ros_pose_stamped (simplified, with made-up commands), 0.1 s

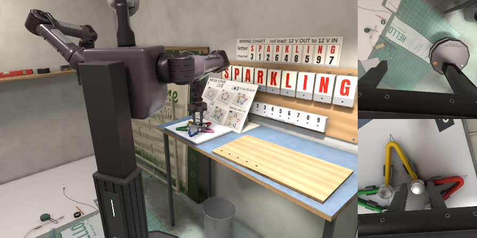R 559 -113 42, 0 0 -100, 61 -79 0, 36. L 327 462 331, 0 0 -100, 0 -100 0, 110. Base. Camera -777 -601 571, 86 40 -33, 40 -91 -5
right_pose: {position: {x: 0.5594, y: -0.1133, z: 0.0423}, orientation: {x: -0.947, y: -0.322, z: 0.000, w: 0.000}}
right_gripper: {position: 0.0358}
left_pose: {position: {x: 0.3272, y: 0.4625, z: 0.3315}, orientation: {x: 1.000, y: 0.000, z: -0.001, w: 0.000}}
left_gripper: {position: 0.1100}
base: {forward: 0.0000, left: 0.0000, turn_left: 0.000}

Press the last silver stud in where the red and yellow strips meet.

right_pose: {position: {x: 0.5595, y: -0.1139, z: 0.0594}, orientation: {x: -0.947, y: -0.321, z: 0.000, w: 0.000}}
right_gripper: {position: 0.0598}
left_pose: {position: {x: 0.3272, y: 0.4625, z: 0.3313}, orientation: {x: 1.000, y: 0.000, z: -0.002, w: 0.000}}
base: {forward: -0.0001, left: -0.0001, turn_left: 0.000}
